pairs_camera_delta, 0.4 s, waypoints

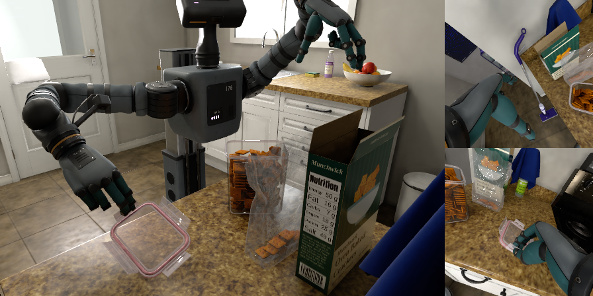R -183 109 585, 33 82 47, 65 17 -75, 0, tips 15 42 123, 23 54 125, 7 54 125, -10 42 56, -22 42 51. L 224 -188 679, 0 93 37, -68 -27 68, 96, tips 14 20 120, 22 -116 120, 4 -117 123, -10 -41 67, -22 -39 61. Camera 391, 0 -93 -37

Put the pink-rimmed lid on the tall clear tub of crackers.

R: position x=-3 y=-19 z=+6 rotation rx=+14.6 ry=+8.3 rz=+3.4 thumb thumb_x=+2 thumb_y=+16 thumb_z=-6 index index_x=-2 index_y=-9 index_z=-4 middle middle_x=-2 middle_y=-10 middle_z=-6 ring ring_x=+0 ring_y=+1 ring_z=+0 little little_x=+1 little_y=+0 little_z=+0 | L: position x=-23 y=+11 z=-9 rotation rx=-2.1 ry=+3.0 rz=+3.7 thumb thumb_x=+0 thumb_y=+0 thumb_z=+0 index index_x=+0 index_y=-2 index_z=-1 middle middle_x=+0 middle_y=+0 middle_z=+0 ring ring_x=+0 ring_y=+0 ring_z=+0 little little_x=+0 little_y=-1 little_z=+0
